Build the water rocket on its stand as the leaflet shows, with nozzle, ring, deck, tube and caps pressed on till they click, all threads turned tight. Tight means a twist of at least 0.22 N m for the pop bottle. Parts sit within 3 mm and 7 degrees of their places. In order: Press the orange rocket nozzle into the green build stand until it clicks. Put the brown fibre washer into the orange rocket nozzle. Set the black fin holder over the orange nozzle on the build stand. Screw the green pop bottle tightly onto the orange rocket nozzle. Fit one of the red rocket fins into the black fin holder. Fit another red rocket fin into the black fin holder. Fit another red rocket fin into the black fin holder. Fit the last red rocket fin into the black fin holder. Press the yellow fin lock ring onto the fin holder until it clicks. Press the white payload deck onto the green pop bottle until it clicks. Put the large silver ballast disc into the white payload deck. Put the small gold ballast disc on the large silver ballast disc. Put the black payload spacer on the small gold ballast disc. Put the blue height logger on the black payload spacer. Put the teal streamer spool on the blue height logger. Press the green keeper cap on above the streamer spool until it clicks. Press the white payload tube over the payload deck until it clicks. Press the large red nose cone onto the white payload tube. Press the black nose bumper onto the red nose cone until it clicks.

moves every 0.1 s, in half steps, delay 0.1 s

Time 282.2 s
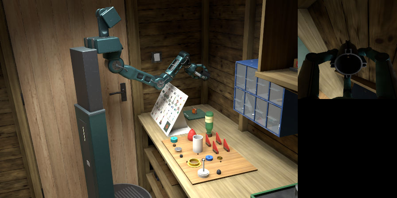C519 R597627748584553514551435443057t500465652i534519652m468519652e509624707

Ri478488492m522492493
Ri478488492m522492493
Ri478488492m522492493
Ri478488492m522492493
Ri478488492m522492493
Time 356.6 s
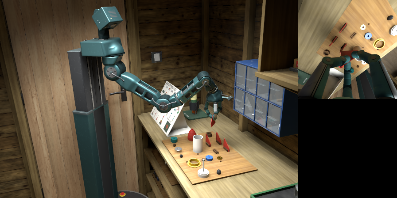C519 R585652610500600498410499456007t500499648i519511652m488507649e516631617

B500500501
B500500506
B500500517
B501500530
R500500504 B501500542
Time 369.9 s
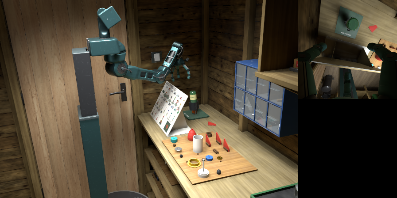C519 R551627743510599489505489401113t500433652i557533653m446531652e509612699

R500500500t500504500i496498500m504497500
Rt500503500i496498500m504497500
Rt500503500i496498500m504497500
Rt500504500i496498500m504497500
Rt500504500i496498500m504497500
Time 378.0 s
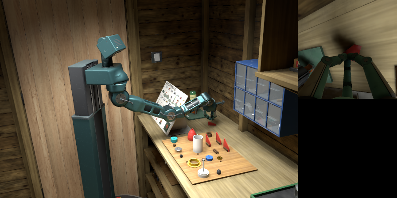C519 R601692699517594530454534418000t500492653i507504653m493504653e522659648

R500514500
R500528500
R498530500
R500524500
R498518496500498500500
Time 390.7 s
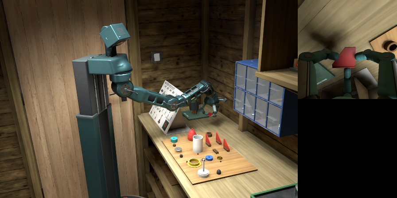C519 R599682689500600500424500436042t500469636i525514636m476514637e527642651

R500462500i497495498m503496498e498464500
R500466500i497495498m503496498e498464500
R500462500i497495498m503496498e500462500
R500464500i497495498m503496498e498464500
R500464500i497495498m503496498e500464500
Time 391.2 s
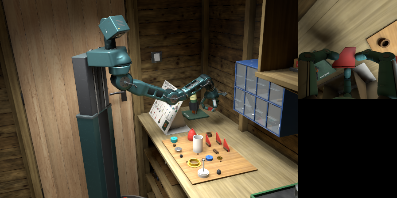C519 R598672689500600500424500436042t500469636i525514636m476514637e527632651

R500464498i497495498m503496498e500464500
R500466500i497495498m503496498e498464500
R500474500i497495498m503496498e496466500
R500488500i497495498m503496498e496478502
Ri497495498m503496498
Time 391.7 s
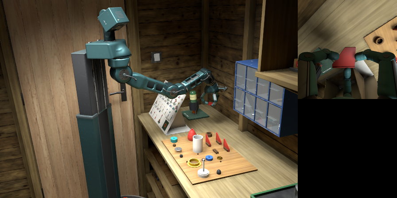C519 R599663689500600500424500436042t500469636i525514636m476514637e527622651

Ri497495498m503496498
R500498500i497495498m503496498
Ri497495498m503496498
Ri497495498m503496498
Ri497495498m503496498 B496500507
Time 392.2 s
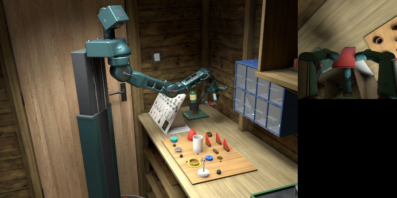C519 R599663689500600500424500436042t500469636i525514636m476514637e527621651

Ri497495498m503496498 B489500522
Ri497495498m503496498 B483499537
R494496506i497495498m503496498 B482499541
R494496506i497495498m503496498 B487500530
Ri497495498m503496498
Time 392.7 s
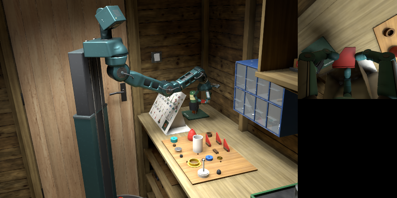C519 R587663705500600500429500429042t500469636i525514636m476514637e518621661

R509502491i497495498m503496498
R511504491i497495498m503496498
Ri497495498m503496498
Ri497495498m503496498
Ri497495498m503496498
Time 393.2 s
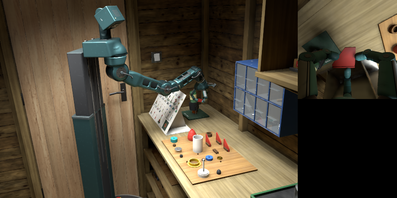C519 R585663707500600500431500428042t500469636i525514636m476514637e517621663

Ri497495498m503496498
Ri497495498m503496498
Ri497495498m503496498
Ri497495498m503496498
R498494502i497495498m503496498
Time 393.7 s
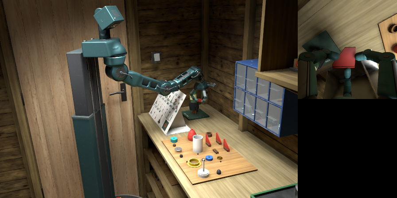C519 R584663708500600500431500428042t500469636i525514636m476514637e517621663

R496480504i497495498m503496498
R491464507502496500500i497495498m503496498
R483450513504492502500i497495498m503496498
R470440520504488502500i497495498m503496498
R458438527504484502500i497495498m503496498
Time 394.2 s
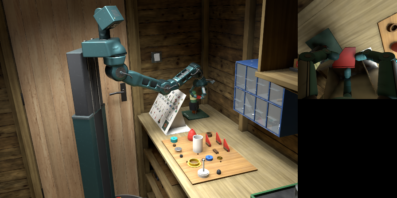C519 R582656709499600501433501426042t500469636i525514636m476514637e517619663

R449442530506480504500i497495498m503496498
R443446530506478504500i497495498m503496498
R440450527506474502500i497495498m503496498
R438454523504472500500i497495498m503496498
R432458521504472500500i497495498m503496498
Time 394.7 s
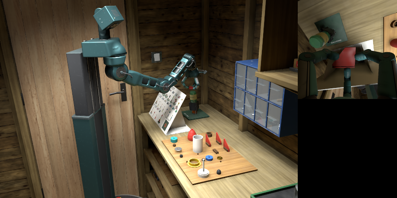C519 R568640717497600506449504414042t500469636i525514636m476514637e515619667

R428464518506472500500i497495498m503496498
R424470516506468500500i497495498m503496498
R423476514506466498500i497495498m503496498
R421484512506466498500i497495498m503496498
R419494510506466498500i497495498m503496498
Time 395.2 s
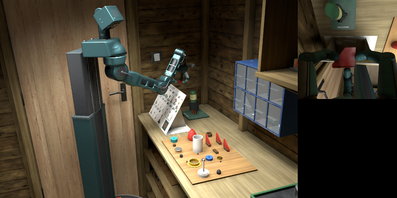C519 R548630723496599510476509403042t500469636i525514636m476514637e510622671

R419504506506466496500i497495498m503496498
R420520502506466496500i497495498m503496498
R424532496504466496500i497495498m503496498
R430540492504466496500i497495498m503496498
R433546489502466496500i497495498m503496498
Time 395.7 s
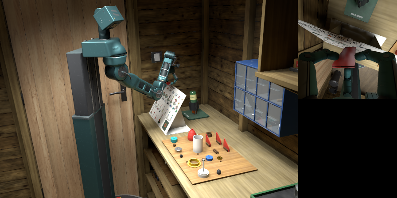C519 R526633724497599515509515402042t500469636i525514636m476514637e501633671

R437552485502468494500i497495498m503496498
R437554483502470494500i497495498m503496498
R439554481502472496500i497495498m503496498
R441554479502472496500i497495498m503496498
R442554477502472496500i497495498m503496498
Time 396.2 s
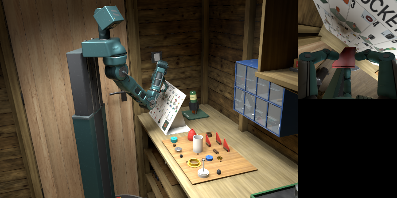C519 R508648720498599517539516409042t500469636i525514636m476514637e489646665

R444556473502474496500i497495498m503496498
R450558472500476496500i497495498m503496498
R458564473498480496500i497495498m503496498
R470570474496482498500i497495498m503496498
R478574472492484497500i497495498m503496498
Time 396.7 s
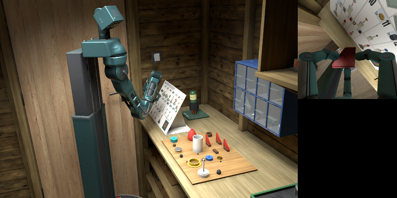C519 R493664713498598517560515421042t500469636i525514636m476514637e476658654

R482576472490486497500i497495498m503496498
R486576473490488499500i497495498m503496498
R490576469490490499500i497495498m503496498
R493572467490492497500i497495498m503496498
R493568467488492497500i497495498m503496498
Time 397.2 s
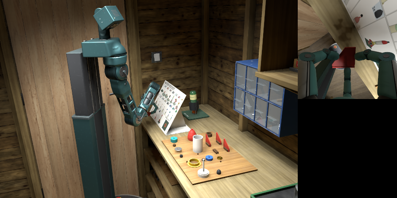C519 R489685705498600509570508429042t500469636i525514636m476514637e467663643

R492558473490492499500i497495498m503496498
R494542479492494499500t500503500i497495498m503496498
R497526486i497495498m503496498
Ri497495498m503496498
R500502498i497495498m503496498
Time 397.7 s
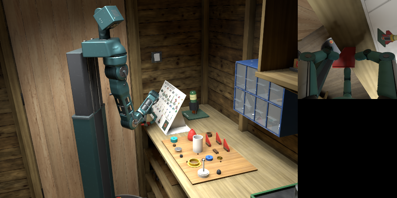C519 R487699698499600501574501433042t500469637i525514636m476514637e462665637

Ri497495498m503496498
Rt500503498i497495498m503496498
R500502500i497495498m503496498
R500510500i497495498m503496498
R500518498i497495498m503496498
R500518498i497495498m503496498
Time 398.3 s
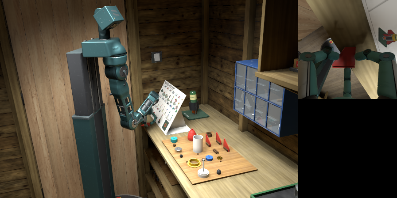C519 R487700698499600501574501433042t500469637i525514636m476514637e461665637

R500514500i497495498m503496498
R500512500i497495498m503496498
R500512500i497495498m503496498
R500510500i497495498m503496498
R500508500i497495498m503496498
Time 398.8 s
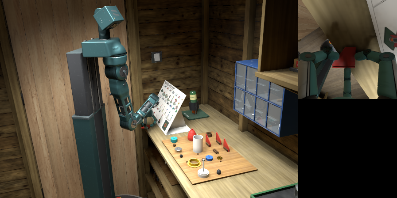C519 R487704697499600501574501433042t500469637i525514636m476514637e461666636

Ri497495498m503496498
Ri497495498m503496498
Ri497495498m503496498
Ri497495498m503496498
Rt500502499i498497499m502497499
Rt500501500i500499500m500499500
Rt500499500i501500500m499500500
Rt500498500i502501500m499501500
Rt500497500i502501500m498501500
Rt500497502i503502501m497502500
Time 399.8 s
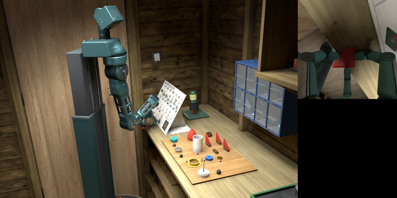C519 R487705697499600501574501433044t500468637i526515636m475515636e460666636

Rt500497503i504502503m496502502
Ri504502503m496502502
Rt500497502i504502503m498501502
Ri504502503
Rt500497501
